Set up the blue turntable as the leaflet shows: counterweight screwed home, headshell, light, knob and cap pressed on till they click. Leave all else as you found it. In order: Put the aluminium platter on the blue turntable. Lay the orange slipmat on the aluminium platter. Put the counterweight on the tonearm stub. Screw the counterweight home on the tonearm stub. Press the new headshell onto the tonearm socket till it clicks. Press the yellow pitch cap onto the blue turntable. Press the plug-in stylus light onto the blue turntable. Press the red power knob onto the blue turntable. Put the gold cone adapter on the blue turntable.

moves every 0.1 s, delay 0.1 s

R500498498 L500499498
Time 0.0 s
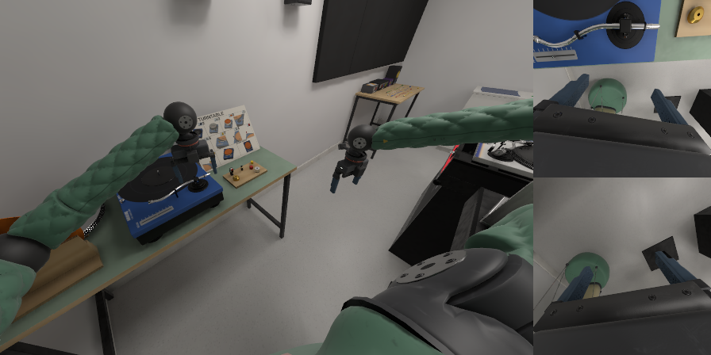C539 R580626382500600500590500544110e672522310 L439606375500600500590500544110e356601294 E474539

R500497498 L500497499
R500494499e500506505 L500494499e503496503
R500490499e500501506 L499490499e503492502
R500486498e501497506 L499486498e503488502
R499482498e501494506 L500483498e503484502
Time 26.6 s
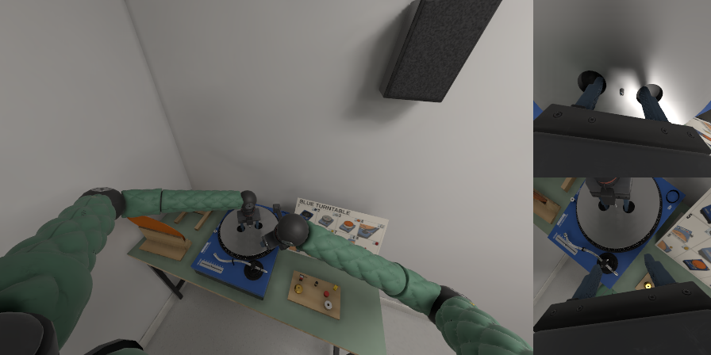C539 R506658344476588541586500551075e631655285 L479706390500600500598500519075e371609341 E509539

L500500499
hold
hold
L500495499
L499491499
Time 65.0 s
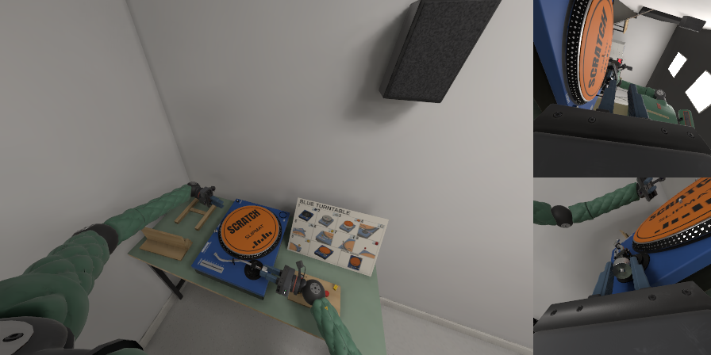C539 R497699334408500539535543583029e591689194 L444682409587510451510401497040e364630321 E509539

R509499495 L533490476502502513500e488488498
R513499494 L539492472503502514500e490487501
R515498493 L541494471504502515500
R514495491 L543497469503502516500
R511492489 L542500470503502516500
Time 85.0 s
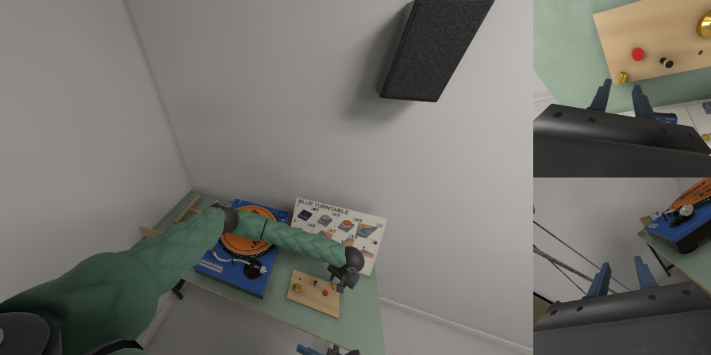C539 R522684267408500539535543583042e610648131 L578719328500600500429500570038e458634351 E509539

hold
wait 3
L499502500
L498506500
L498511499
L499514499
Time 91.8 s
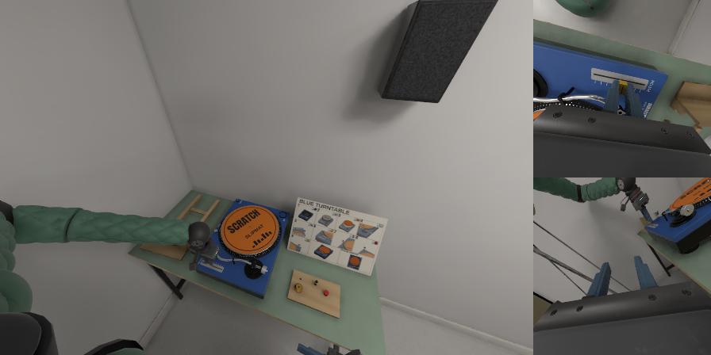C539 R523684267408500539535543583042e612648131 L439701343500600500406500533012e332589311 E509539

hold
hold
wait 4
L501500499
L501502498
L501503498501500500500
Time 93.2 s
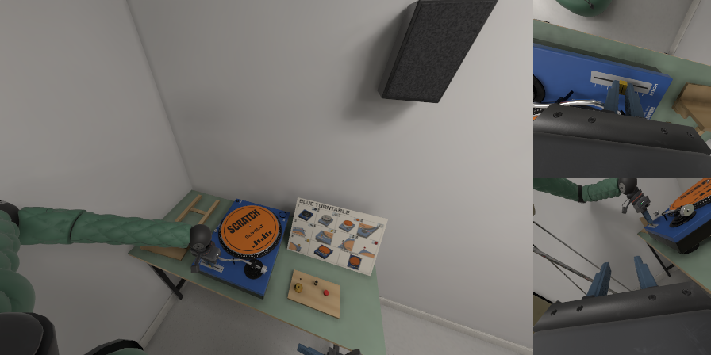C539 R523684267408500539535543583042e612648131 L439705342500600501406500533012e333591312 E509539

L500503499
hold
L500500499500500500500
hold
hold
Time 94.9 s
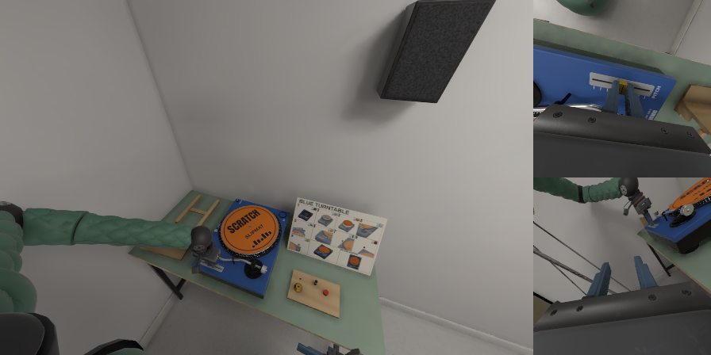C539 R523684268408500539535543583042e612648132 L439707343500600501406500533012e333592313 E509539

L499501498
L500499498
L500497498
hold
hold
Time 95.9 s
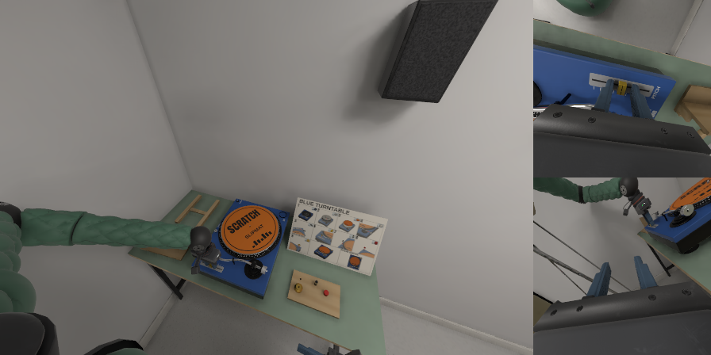C539 R523684267408500539535543583042e612648131 L439707342501600500406501533030e333592311 E509539

L501491499
L501487499
L501485499
L502485496500499501500
L504487491500497501500
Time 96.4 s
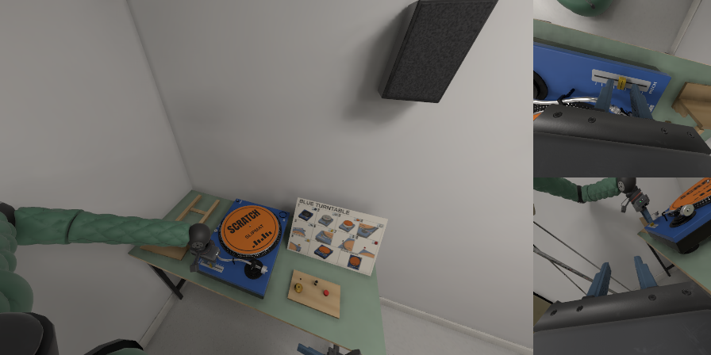C539 R523684267408500539535543583042e612648131 L439701342500600501405500533030e332589310 E509539

L508489486500494500500
L513490481500492500508e502501503
L520490476500490500500e507505508
L528489473500487500500
L535490471500485500500
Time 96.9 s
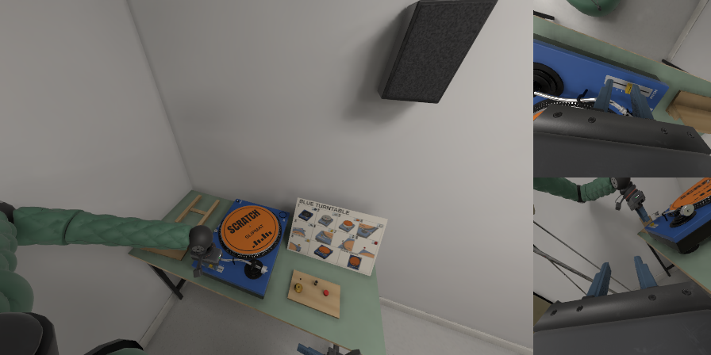C539 R523684267408500539535543583042e612648131 L447696333500600501402500518038e334592313 E509539

L541491473500484500500
L547493476500483500500
L548496481500483500500
L550499483500483500500
L550501487500483500500e545533528
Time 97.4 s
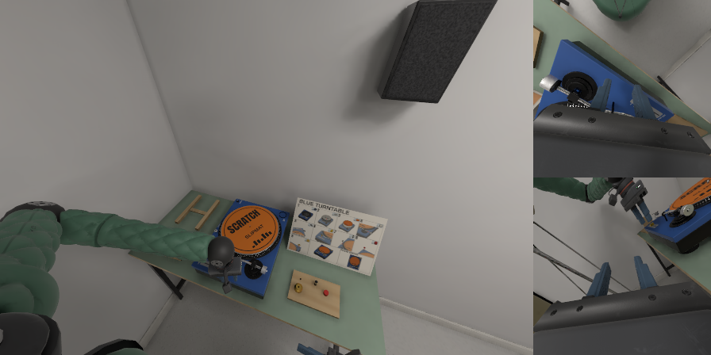C539 R523684267408500539535543583042e612648131 L470692320500600501401500486038e352609326 E509539

L551503489500483500500
L553503491500483500500
L552505494500483500500
L552507496500483500500
L552508498500483500500
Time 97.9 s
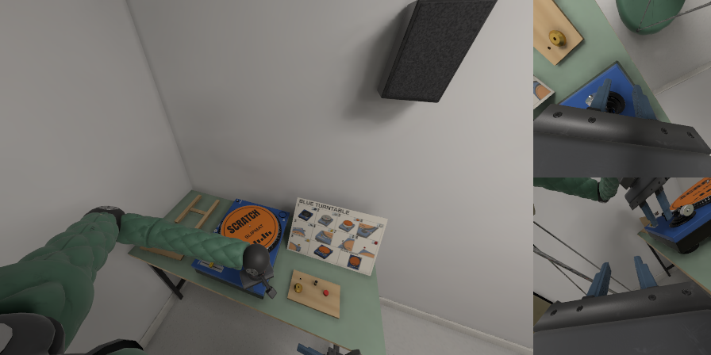C539 R523684267408500539535543583042e611648131 L499695316499600500411499455038e379628337 E509539

L550509501501484499500
L549511503501484499500
L549513505500483500500
L548515507500483500500
L546516510501484499500
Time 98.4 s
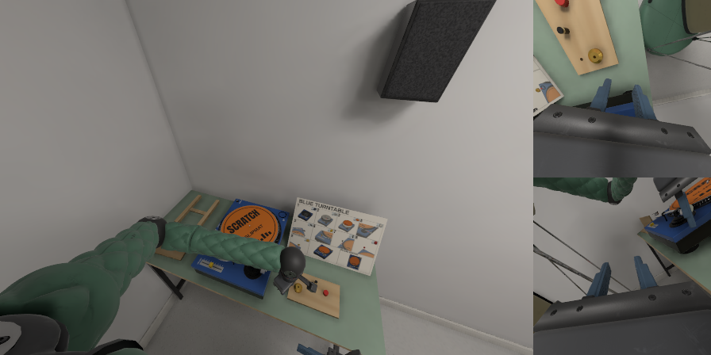C539 R522684267408500539535543583042e611648131 L526702318499600500430499429038e406644338 E509539

L545518513501483499500
L542519516500483500500
L537520517500485500500
L531519517501486499500
L525517516501488499500
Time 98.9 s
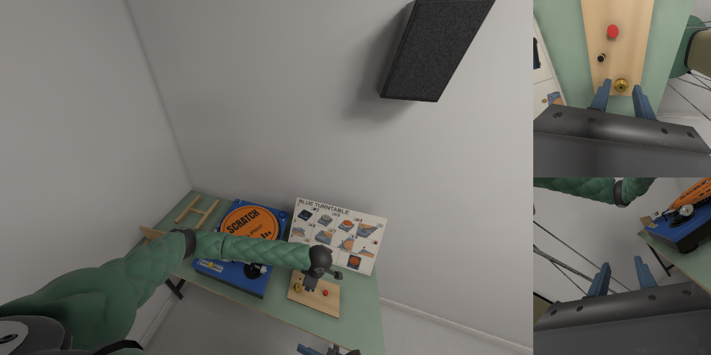C539 R522684267408500539535543583042e610648131 L551714327499600500458499409038e426654335 E509539

L517513513501492499500
L511509509501494499500
L506505506501496500500
L502502503
hold
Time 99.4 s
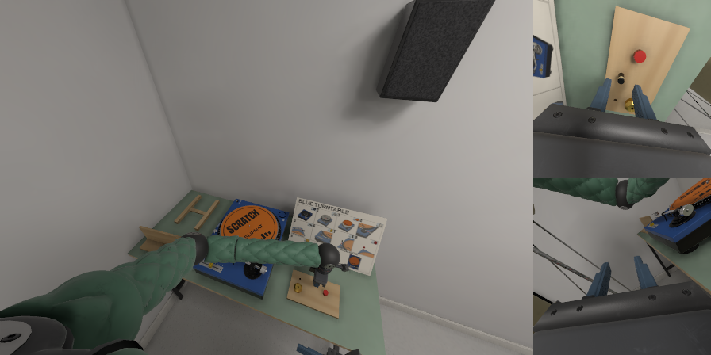C539 R522684267408500539535543583042e610648131 L558719332499600500467500406038e433656333 E509539

hold
hold
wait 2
L497498500
hold
hold
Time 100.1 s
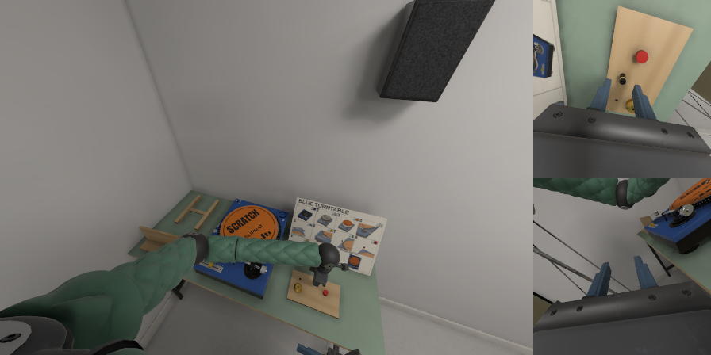C539 R522684267408500539535543583042e610648131 L557719332499600500467500406038e432656333 E509539

L499499499
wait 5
L499501499500500499500
L499504498e500499500
L499508498
L499511499499500500500
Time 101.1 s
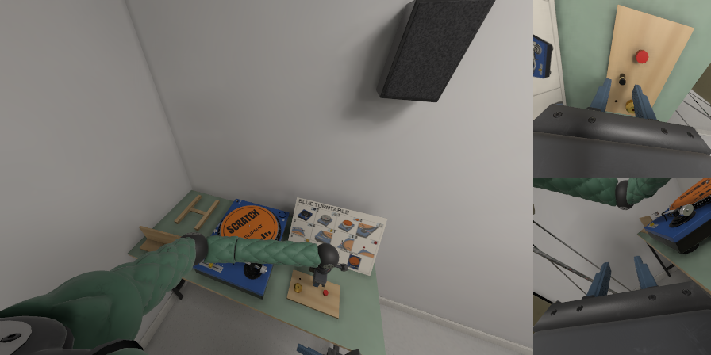C539 R522684267408500539535543583042e610648131 L557721332500600500467500406038e432656333 E509539

L499512499
L499511499500499499500
L499509499
L498506499
hold
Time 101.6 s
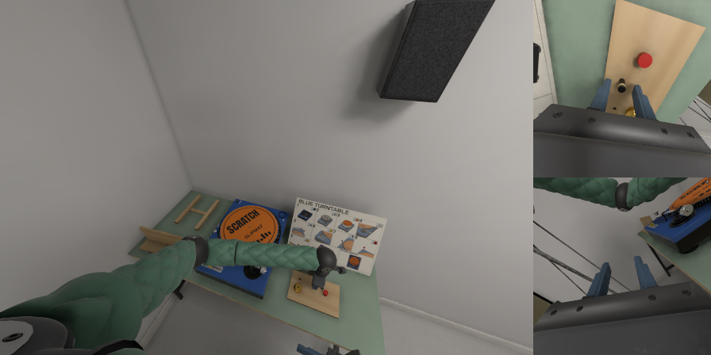C539 R522684267408500539535543583042e610648131 L557727332500600500468500405038e432658331 E509539

L499499499
L500498499500501500462
hold
hold
hold
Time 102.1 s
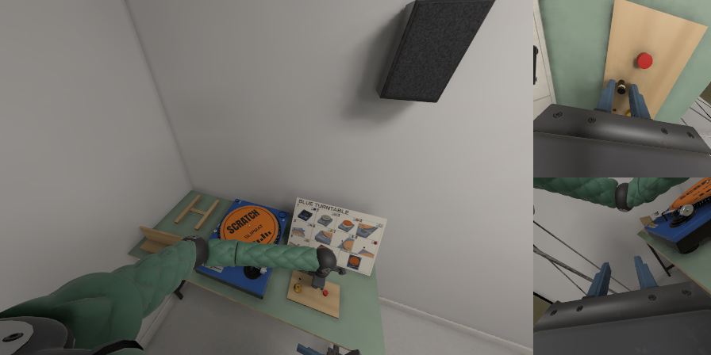C539 R522684267408500539535543583042e610648131 L557728332500600500467500406012e432658331 E509539

hold
hold
L498493499
L498487499
L499482500
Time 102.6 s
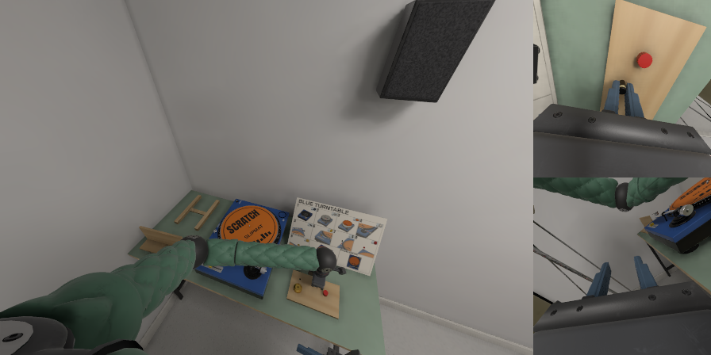C539 R522684267408500539535543583042e610648131 L557725332500600500467500406011e431658332 E509539

L499480500
L497479500
L494480501
L488480504
L482480507
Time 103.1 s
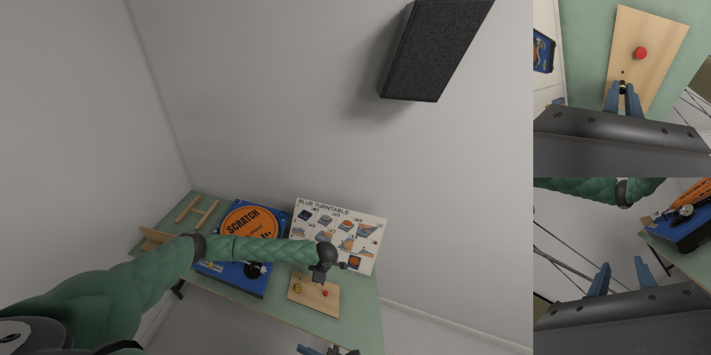C539 R522684267408500539535543583042e610648131 L554715333500600500467500406011e428654334 E509539

L474477511
L468475513
L462474516
L458475518
L454477519e457479505
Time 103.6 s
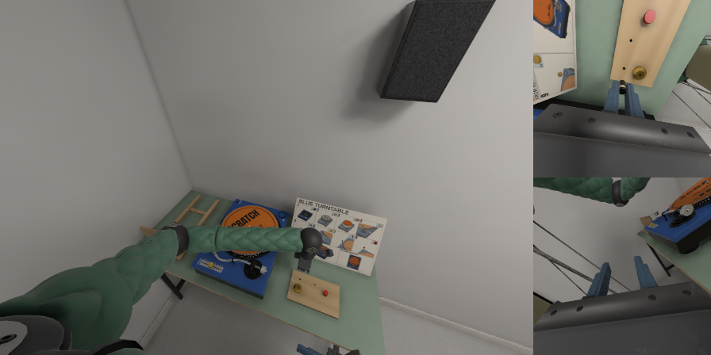C539 R522684267408500539535543583042e610648131 L536702341501600500467500406011e410647338 E509539

L453481519e457478503
L452483521
L451485521
L450487521
L450488521
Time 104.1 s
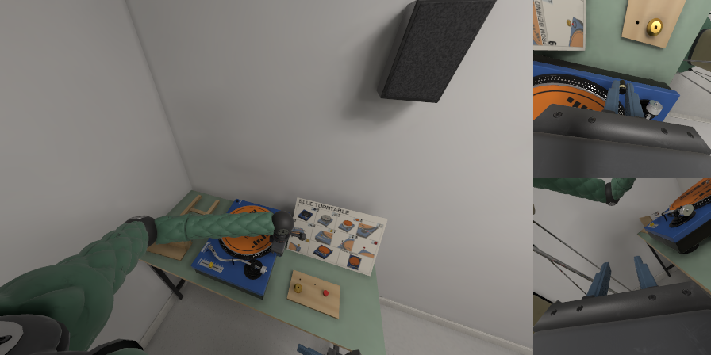C539 R523684267408500539535543583042e611648131 L510693352501600500467500406011e386635336 E509539

L450490521
L451492521
L451493522
L450494522
L451496521
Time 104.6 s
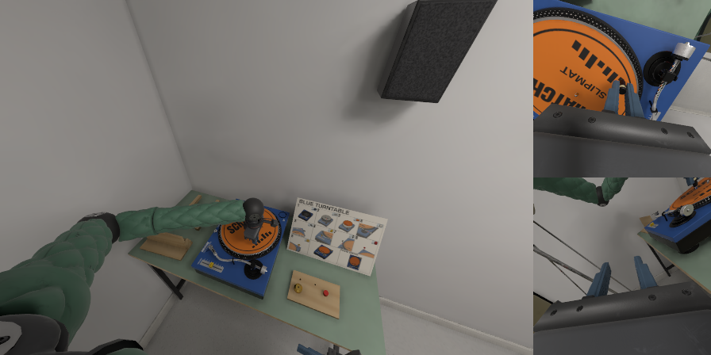C539 R523684267408500539535543583042e611648131 L483689365501600499467500406011e363623329 E509539

L451497521e468478485
L451499521e470477485
L451500521
L450503521
L454506520
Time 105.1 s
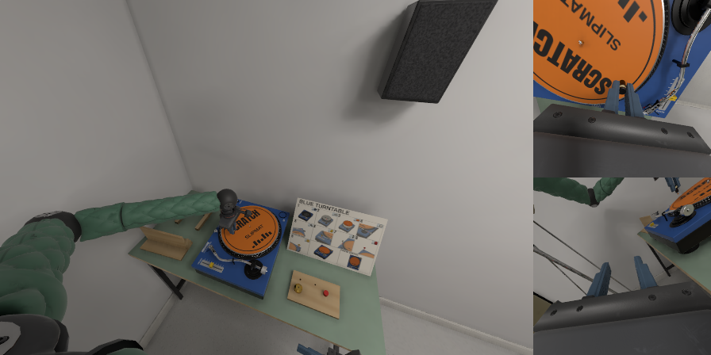C539 R523684267408500539535543583042e611648131 L456690377501600499467499406011e347611319 E509539

L457508519
L461509517
L469508513
L477507510
L484506506
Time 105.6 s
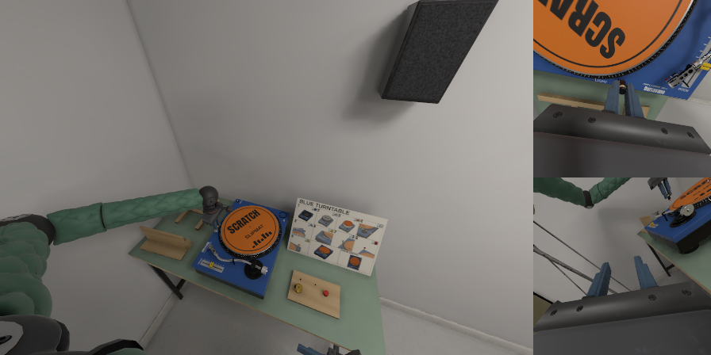C539 R523684267408500539535543583042e612648131 L436695386501600499467500406011e340607313 E509539

L491504503
hold
hold
hold
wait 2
L502498498
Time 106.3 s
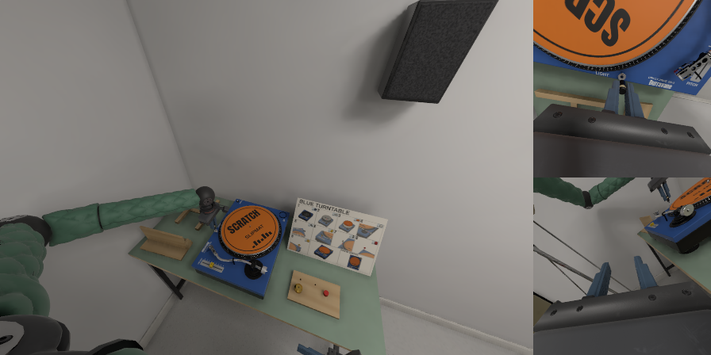C539 R523684267408500539535543583042e612648131 L433697387500600499467500406011e339606312 E509539

L503498498
hold
hold
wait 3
L501500499
L501502499
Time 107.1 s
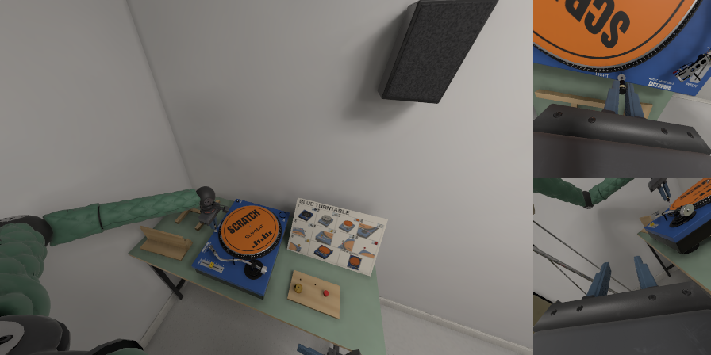C539 R523684267408500539535543583042e612648131 L434697387500600499467500406011e339607312 E509539

L501504499501499500500
L501506499
L500505499
L500504499
L501502499
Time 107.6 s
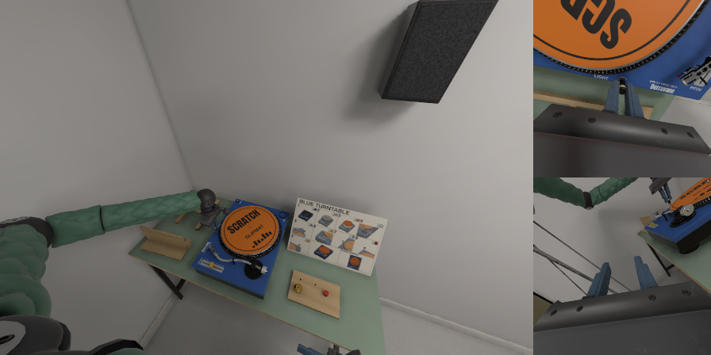C539 R523684267408500539535543583042e612648131 L434700387501600500468500405011e340608312 E509539

L501501498
L501501498
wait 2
L501502499
L501504499
L501506498
L501508498
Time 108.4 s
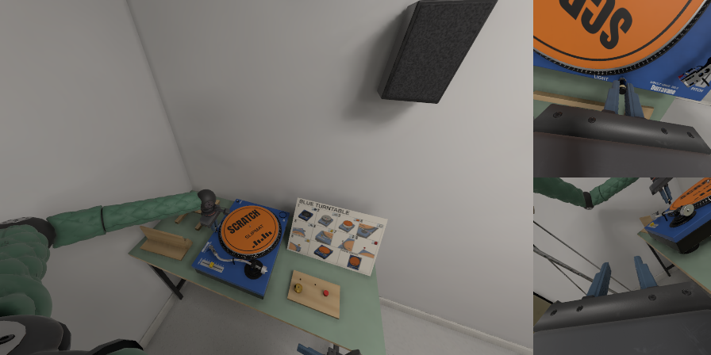C539 R523684267408500539535543583042e612648131 L434701387500600500468500405011e340609313 E509539

L500509498
L500510498
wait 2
L501504498
L501502498
L501499498e501498503
